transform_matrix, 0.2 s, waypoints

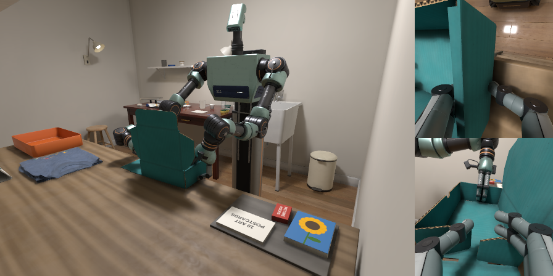R 610 -99 877, -4 98 -20, 98 8 21, 30, tips 0 -24 145, 12 24 146, -12 23 147. L 591 122 825, 2 -41 -91, -6 91 -41, 3, tips 0 13 142, 12 -7 146, -12 -7 146. Base. Camera 1211 644 1230, -77 -57 -29, -59 80 -2
right matrix: -0.217 0.975 -0.036 0.610 0.187 0.078 0.979 -0.099 0.958 0.206 -0.200 0.877; gripper: 0.030; thumb: 0.000 -0.024 0.145; index: 0.012 0.024 0.146; middle: -0.012 0.023 0.147
left matrix: -0.998 -0.056 0.024 0.591 -0.060 0.909 -0.412 0.122 0.001 -0.413 -0.911 0.825; gripper: 0.003; thumb: 0.000 0.013 0.142; index: 0.012 -0.007 0.146; middle: -0.012 -0.007 0.146
base: 0.000 0.000 0.000

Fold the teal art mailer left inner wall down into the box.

right matrix: -0.206 0.978 -0.040 0.608 0.191 0.080 0.978 -0.078 0.960 0.194 -0.203 0.886; gripper: 0.032; thumb: 0.000 -0.025 0.146; middle: -0.012 0.023 0.146
left matrix: -0.998 -0.055 0.022 0.592 -0.060 0.907 -0.417 0.122 0.003 -0.418 -0.909 0.826; gripper: 0.000; thumb: 0.000 -0.007 0.132; index: 0.012 0.017 0.131; middle: -0.012 0.017 0.131
